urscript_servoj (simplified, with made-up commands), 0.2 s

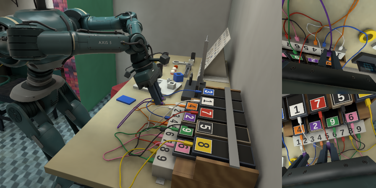R joints 103 34 -105 85 82 -67 54, 609 -169 159, 42 0 -91, 1 -100 0, 11. L joints 98 0 -106 68 79 -69 72, 585 -52 112, 42 0 -91, 0 100 0, 15. Torso joints 349. Base. Camera 751 -797 503, -28 85 -45, 95 31 1
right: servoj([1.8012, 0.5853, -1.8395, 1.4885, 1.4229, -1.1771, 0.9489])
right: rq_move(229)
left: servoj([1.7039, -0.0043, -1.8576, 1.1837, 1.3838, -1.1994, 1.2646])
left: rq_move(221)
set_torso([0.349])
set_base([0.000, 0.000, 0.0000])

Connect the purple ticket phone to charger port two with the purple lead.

right: servoj([1.7993, 0.5825, -1.8364, 1.4663, 1.4284, -1.1761, 0.9282])
right: rq_move(254)
left: servoj([1.6574, -0.0506, -1.8971, 1.0879, 1.3802, -1.1418, 1.2349])
left: rq_move(255)
set_torso([0.347])
set_base([0.000, 0.000, 0.0001])
